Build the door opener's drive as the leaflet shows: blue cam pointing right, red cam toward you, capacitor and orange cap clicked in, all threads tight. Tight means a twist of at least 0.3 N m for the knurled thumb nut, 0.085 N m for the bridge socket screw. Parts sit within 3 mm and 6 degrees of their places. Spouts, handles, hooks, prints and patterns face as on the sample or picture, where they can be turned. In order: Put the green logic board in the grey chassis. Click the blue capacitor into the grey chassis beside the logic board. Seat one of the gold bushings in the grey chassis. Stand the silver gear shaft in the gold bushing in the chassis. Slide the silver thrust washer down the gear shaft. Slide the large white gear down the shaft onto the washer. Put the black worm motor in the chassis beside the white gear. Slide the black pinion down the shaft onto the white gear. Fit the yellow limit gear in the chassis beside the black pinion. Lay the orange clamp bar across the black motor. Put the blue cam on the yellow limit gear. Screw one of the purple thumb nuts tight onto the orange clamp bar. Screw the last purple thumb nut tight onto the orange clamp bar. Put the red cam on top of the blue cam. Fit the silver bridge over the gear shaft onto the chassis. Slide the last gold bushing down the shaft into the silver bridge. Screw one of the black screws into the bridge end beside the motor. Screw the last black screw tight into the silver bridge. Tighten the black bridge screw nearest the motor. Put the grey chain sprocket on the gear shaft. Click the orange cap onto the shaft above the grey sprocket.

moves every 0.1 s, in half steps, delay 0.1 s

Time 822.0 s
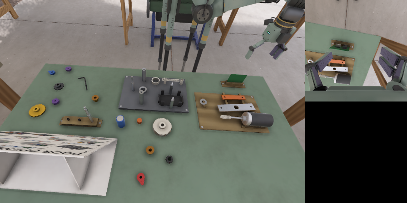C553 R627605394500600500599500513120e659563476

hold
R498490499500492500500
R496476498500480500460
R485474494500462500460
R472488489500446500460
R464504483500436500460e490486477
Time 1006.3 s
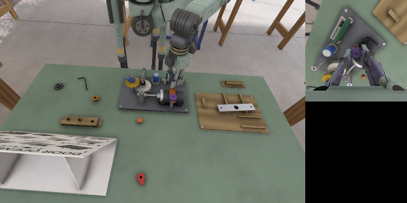C553 R527618366500600500556500417026e575560442

R501500498500598500500
R501500498500622500500e522562479
R501500498500624500500
R501500498500626500500e511542483
R501500498500624500500e504518491
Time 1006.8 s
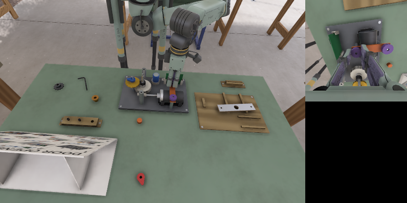C553 R527618366500600500462500407026e579572438

R501500498500624500500e500498500
R501500498500624500500e501502498
R501500498500624500500e498496499
R499500497500624500500e500504496
R499500497500624500500e498496499
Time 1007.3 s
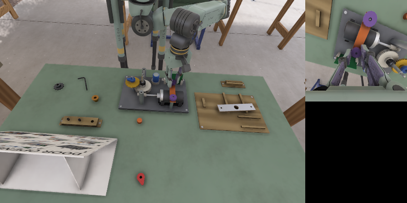C553 R527618366500600500402500480026e579573438

R499500497500626500500e501502498
R499500497500624500500e499498497
R499500497500624500500e498494499
R498500499500626500500e499498497
R498500499500624500500e497492501
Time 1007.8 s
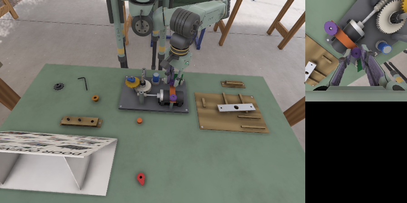C553 R527618365500600500447500585026e579573438

R498500499500624500500e500504496
R498500499500622500500e499500497
R498500499500626500500e502506496
R498500499500624500500e498494499
R498500499500624500500e498494499
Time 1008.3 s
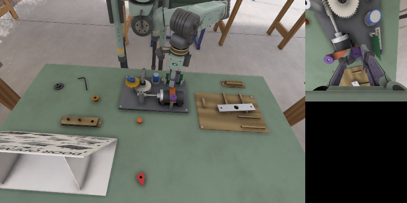C553 R527618365500600500542500591026e579573438

R500500500500626500500e498496499
R500500500500624500500e499502497
R500500500500622500500e500506496
R500500500500626500500
R500500500500616500510e507538483
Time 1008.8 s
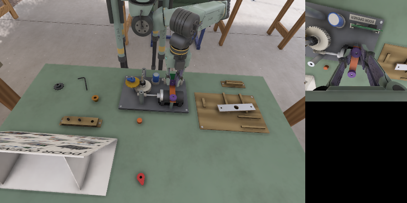C553 R527618365500600500600500493026e579575437

R500500500500576500509
R500500500500528500500
R500500500500506500500
hold
hold
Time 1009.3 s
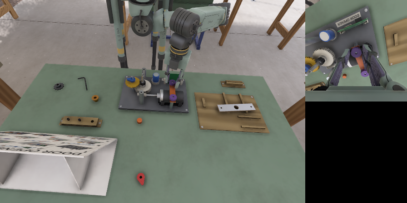C553 R527618365500600500591500459035e580579436

hold
R500500500500454500500
R500500500500406500500
R499500502500384500500e489446521
R500500500500382500500
R500500500500384500500
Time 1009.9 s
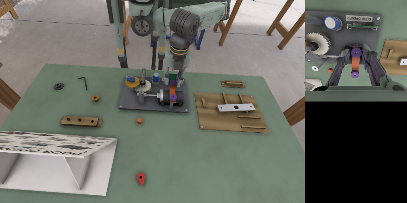C553 R527618365500600500598500520035e578570439

R502500501500382500500
R500500500500382500500e492476510
R500500500500382500500e500500500
R500500500500384500500e500502500
R500500500500384500500e499498502
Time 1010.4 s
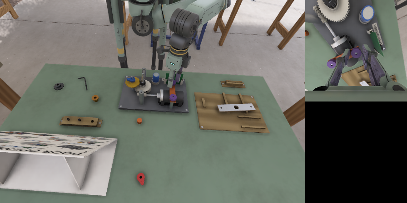C553 R527618365500600500531500595035e576564441

R500500500500384500500e498494504
R500500500500380500500e502504501
R502500501500382500500e499500502
R500500500500384500500e502504501
R500500500500382500500e503504499
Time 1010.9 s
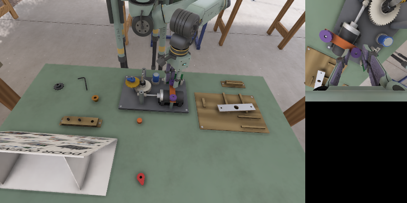C553 R527618365500600500434500575035e576564441

R500500500500384500500e500500500
R500500500501382498500e503504499
R500500500501380498500e497490503
R500500500500384500500e499498502
R500500500498384499500e498496504
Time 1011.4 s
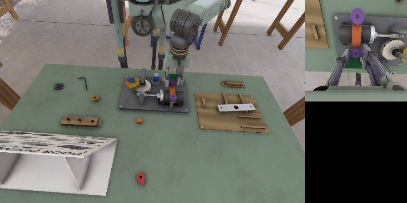C553 R527618365500600500402500481035e576563441

R500500500498382499500e502504501
R500500500500390500465e500500500
R500500500500430500500e501504498
hold
hold
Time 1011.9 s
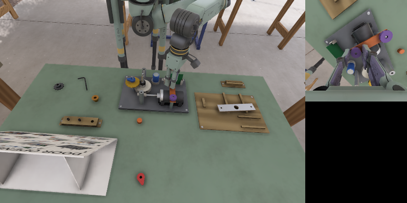C553 R527618365500600500448500414028e576564441

hold
hold
hold
hold
R498500499500548500500
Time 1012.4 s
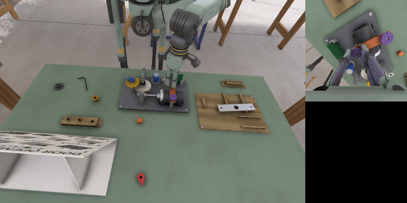C553 R527618366500600500448500414026e576564441

R498500499500596500500
R498500499502618501500
R498500499502620501500e509532484
R498500499502622501500e505520489
R498500499500624500500e502506496
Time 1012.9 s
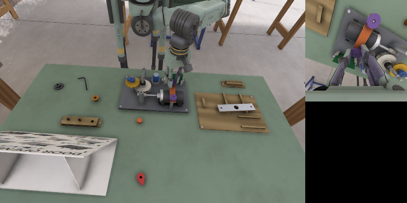C553 R527618365500600500402500483026e579573438

R498500499500620500500e502506496
R498500499502622501500e498492499
R498500499502624501500e500502496
R498500499500620500500e498496499
R498500499500620500500e500504496
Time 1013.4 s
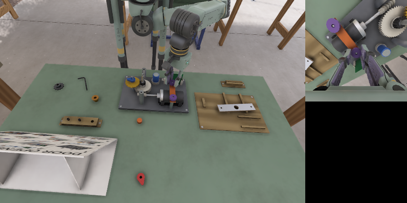C553 R527618365500600500437500578026e579573438

R498500499502624501500e500496500
R498500499502620501500e502506496
R498500499500620500500e500498500
R498500499502608501500e502504496
R500500500502592501500e497488501
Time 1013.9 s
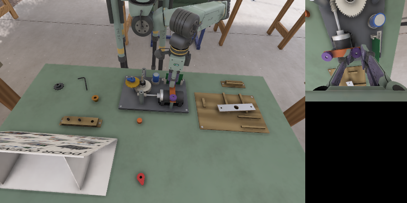C553 R527618365500600499529501596026e579573438

R500500500500576500500
R500500500500566500500e500508494
R498500499500562500500e498496499
R498500499501558498500e495482502
R501500498500546500500
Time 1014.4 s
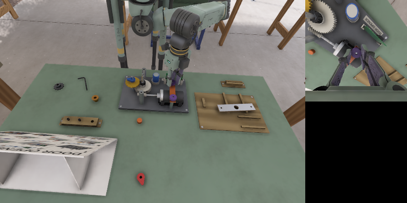C553 R527618365500600500586500551026e578572438

R500500500500484500500e501504498
hold
hold
hold
hold
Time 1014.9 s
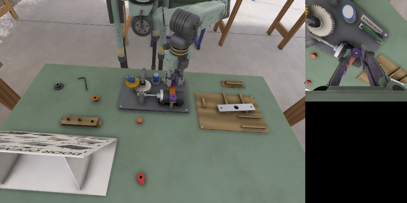C553 R527618365500600500585500552026e579573438

R500500500500512500500
R500500500500526500500
R500500500500534500500
R500500500500534500500e499496502
R500500500500536500500e496480509
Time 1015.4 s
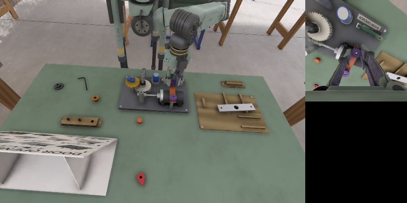C553 R527618365500600500593500536026e579574438

R500500500500534500500
R500500500500524500500
hold
hold
R500500500500504500511
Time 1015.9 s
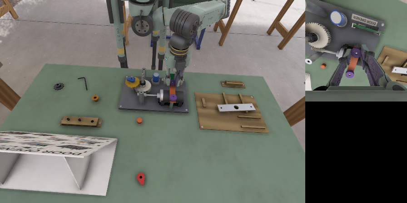C553 R527618366500600500598500522026e579573438

hold
hold
hold
hold
hold
R499478497
